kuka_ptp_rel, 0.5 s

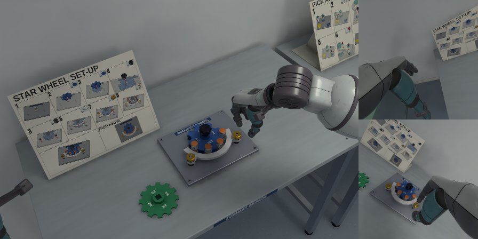R joints 143 91 -88 121 75 -82 44, 611 -514 173, -2 0 -100, 97 -26 -2, 17, tips 22 32 153, 23 84 155, 9 55 92. L joints 141 43 -75 102 75 -94 57, 778 144 314, 0 1 -100, -100 -1 0, 119, tips 22 14 152, 30 -130 154, 6 -130 154. Torso joints 292. Camera 267 107 946, 49 -49 -72, -75 -66 -6

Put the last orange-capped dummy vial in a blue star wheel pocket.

END
